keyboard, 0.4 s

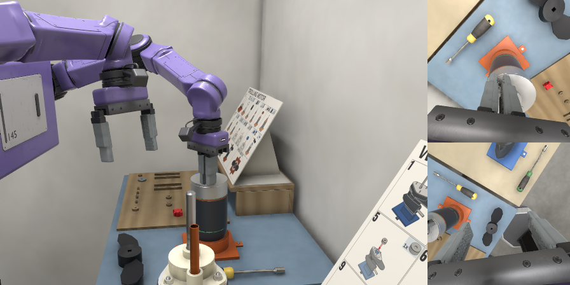R -163 200 686, 13 98 -12, -66 0 -75, 94. L -13 321 847, 1 100 0, -73 1 68, 10. Base. Camera 535, 0 26 97, 100 0 0

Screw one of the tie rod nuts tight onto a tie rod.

L> e1 x2
